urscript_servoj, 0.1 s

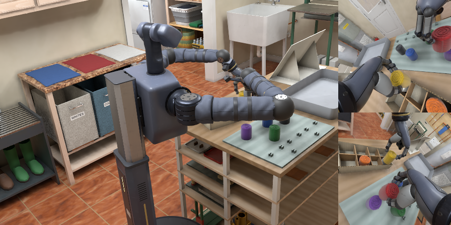R joints 92 43 -89 118 68 -62 42, 495 -63 175, 0 0 -100, 77 63 0, 46, tips 15 15 124, 24 77 125, 6 76 125, -10 42 56, -22 42 51. L joints 87 41 -85 99 75 -58 21, 587 96 164, 1 0 -100, -77 64 -1, 46, tips 15 -16 124, 24 -77 125, 6 -77 125, -10 -43 56, -22 -42 51. Torso joints 673. Base. Camera -542 -1297 973, 39 80 -45, 87 -48 -9
servoj([1.6033, 0.7510, -1.5521, 2.0658, 1.1937, -1.0849, 0.7294]) # right
rq_move(132) # right
set_thumb([0.015, 0.015, 0.124]) # right
set_index([0.024, 0.077, 0.125]) # right
set_middle([0.006, 0.076, 0.125]) # right
set_ring([-0.010, 0.042, 0.056]) # right
set_little([-0.022, 0.042, 0.051]) # right
servoj([1.5191, 0.7109, -1.4847, 1.7217, 1.3115, -1.0139, 0.3654]) # left
rq_move(132) # left
set_thumb([0.015, -0.016, 0.124]) # left
set_index([0.024, -0.077, 0.125]) # left
set_middle([0.006, -0.077, 0.125]) # left
set_ring([-0.010, -0.043, 0.056]) # left
set_little([-0.022, -0.042, 0.051]) # left
set_torso([0.673])
set_base([0.000, 0.000, 0.0000])

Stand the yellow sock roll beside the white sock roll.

servoj([1.6072, 0.7049, -1.5617, 2.1905, 1.1285, -1.1418, 0.8852]) # right
rq_move(171) # right
set_thumb([0.016, 0.030, 0.122]) # right
set_index([0.023, 0.068, 0.124]) # right
set_middle([0.006, 0.069, 0.123]) # right
set_ring([-0.011, 0.042, 0.056]) # right
set_little([-0.021, 0.041, 0.052]) # right
servoj([1.4953, 0.8163, -1.4802, 1.8467, 1.3216, -1.0043, 0.3548]) # left
rq_move(171) # left
set_thumb([0.016, -0.030, 0.122]) # left
set_index([0.023, -0.070, 0.125]) # left
set_middle([0.006, -0.069, 0.123]) # left
set_little([-0.021, -0.041, 0.052]) # left
set_torso([0.676])
set_base([0.000, 0.000, 0.0002])
